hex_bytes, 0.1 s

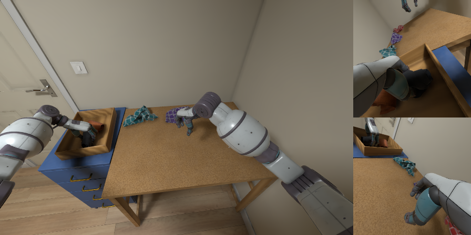R 43 534 514, 1 100 0, -57 0 82, 56, tips 21 20 153, 30 96 155, 6 96 155. L -569 673 554, -1 100 0, -93 -1 -37, 14, tips 21 -43 154, 30 -80 155, 6 -74 154. Base. Head -6 41. Camera 1507, 0 66 75, 100 0 0

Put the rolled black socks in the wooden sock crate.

800800800800800800869800800800800800800800800800800800800800800800E597FE81A8048008008007FF7EA808800800800800800
